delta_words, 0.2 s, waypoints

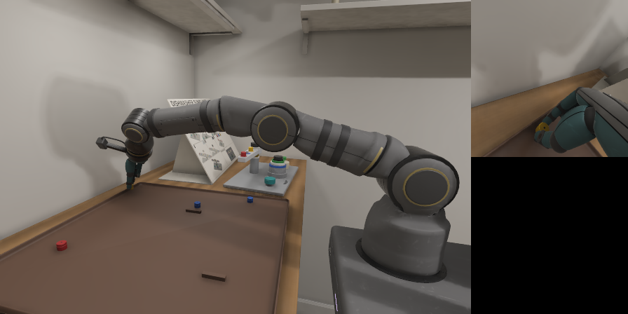R -290 253 699, -25 97 -3, -12 0 99, 4, tips 13 28 104, 13 51 105, 5 37 54. Base. Camera 283, 1 23 97, 100 -3 0

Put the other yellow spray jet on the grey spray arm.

R right 34 up 5 near 4 close 4t501510497i501490497m500501499 B500500500
